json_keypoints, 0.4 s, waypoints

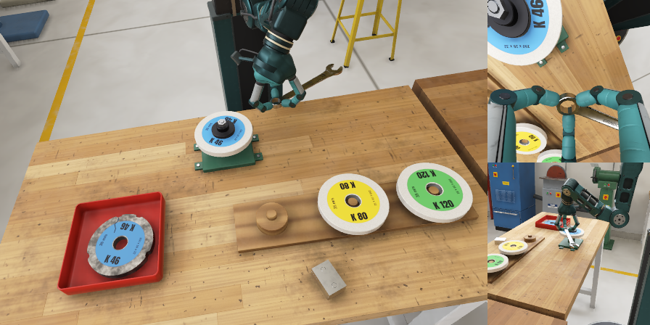R 354 -28 139, -1 5 -100, -38 92 5, 26, tips 0 -23 135, 17 10 136, -18 10 136. Base. Camera 966 -199 697, -63 7 -77, 22 97 -9
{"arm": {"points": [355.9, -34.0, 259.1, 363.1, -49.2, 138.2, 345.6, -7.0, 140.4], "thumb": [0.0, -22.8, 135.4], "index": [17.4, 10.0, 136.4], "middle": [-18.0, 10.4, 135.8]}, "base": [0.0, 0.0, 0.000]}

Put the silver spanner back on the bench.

{"arm": {"points": [419.4, 96.1, 260.1, 428.1, 91.3, 139.5, 404.7, 112.4, 141.1], "thumb": [0.0, -5.8, 123.9], "index": [0.7, -8.1, 119.1], "middle": [-1.7, -4.8, 119.9]}, "base": [0.1, 0.0, 0.000]}
